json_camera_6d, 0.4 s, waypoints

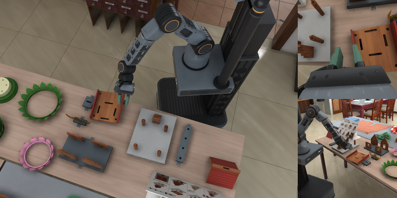R -135 13 1377, -12 94 32, -98 -16 9, 29. Base. Camera 2065, 0 -44 -90
{"arm": {"position": [-0.135, 0.013, 1.377], "rotation": [-0.133, 0.304, -0.943, -0.983, -0.159, 0.087], "gripper": 0.029}, "base": [0.000, 0.000, 0.000]}

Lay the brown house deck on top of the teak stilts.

{"arm": {"position": [-0.154, 0.017, 1.403], "rotation": [-0.125, 0.312, -0.942, -0.985, -0.153, 0.081], "gripper": 0.029}, "base": [0.000, 0.000, 0.000]}
